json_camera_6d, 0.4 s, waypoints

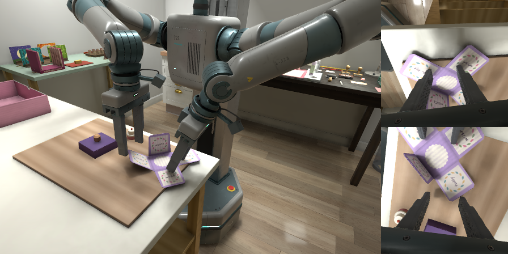R -165 49 626, -6 88 48, -40 42 -82, 61. L -38 94 624, -38 73 56, -40 41 -82, 51. Camera 404, 4 -88 -47
{"right": {"position": [-0.165, 0.049, 0.626], "rotation": [0.915, 0.239, -0.324, -0.398, 0.416, -0.818], "gripper": 0.061}, "left": {"position": [-0.038, 0.094, 0.624], "rotation": [0.832, 0.537, -0.136, -0.401, 0.414, -0.817], "gripper": 0.051}}

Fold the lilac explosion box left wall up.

{"right": {"position": [-0.115, 0.019, 0.632], "rotation": [0.918, 0.161, -0.363, -0.393, 0.493, -0.776], "gripper": 0.061}, "left": {"position": [-0.037, 0.100, 0.628], "rotation": [0.833, 0.536, -0.134, -0.399, 0.416, -0.817], "gripper": 0.051}}
